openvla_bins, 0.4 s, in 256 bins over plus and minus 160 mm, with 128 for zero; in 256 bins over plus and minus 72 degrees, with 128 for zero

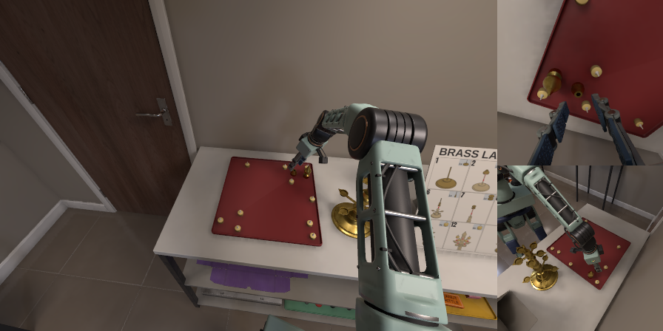R 212 -7 940, -20 48 85, -81 41 -42, 47. Camera 727, 0 -71 -70

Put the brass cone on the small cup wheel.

128 135 135 128 128 128 86
